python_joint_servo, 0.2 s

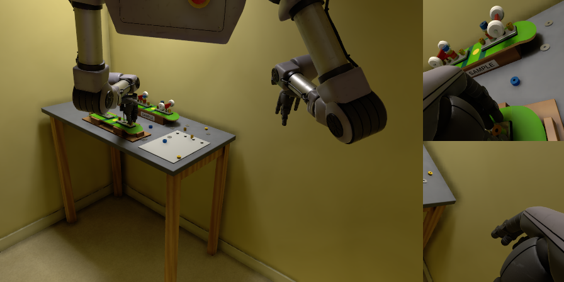R joints -36 30 139 9 -65 24, 306 -330 1006, 0 0 -100, 100 0 0, 96, tips 15 -12 123, 26 105 124, 5 106 125, -16 106 122, -40 102 103. L joints 1 5 88 11 -53 -8, 485 294 848, 0 -1 -100, -99 11 0, 14, tips 15 -32 124, 22 -62 125, 5 -61 125, -11 -40 63, -27 -37 57. Torso joints 764. Base. Camera -693 -130 1348, 90 4 -43, 9 -99 8
right.servo_j([-0.622, 0.516, 2.429, 0.163, -1.129, 0.426])
right.gripper.move(0.096)
right.move_thumb(0.015, -0.012, 0.123)
right.move_index(0.026, 0.105, 0.124)
right.move_middle(0.005, 0.106, 0.125)
right.move_ring(-0.016, 0.106, 0.122)
right.move_little(-0.040, 0.102, 0.103)
left.servo_j([0.016, 0.095, 1.540, 0.185, -0.918, -0.141])
left.gripper.move(0.014)
left.move_thumb(0.015, -0.032, 0.124)
left.move_index(0.022, -0.062, 0.125)
left.move_middle(0.005, -0.061, 0.125)
left.move_ring(-0.011, -0.040, 0.063)
left.move_little(-0.027, -0.037, 0.057)
torso.move(0.764)
base.move(0.000, 0.000, 0.000)

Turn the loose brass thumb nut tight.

left.servo_j([0.014, 0.091, 1.540, 0.172, -0.916, -0.141])
left.gripper.move(0.015)
left.move_thumb(0.015, -0.031, 0.125)
left.move_ring(-0.011, -0.040, 0.065)
left.move_little(-0.027, -0.037, 0.059)
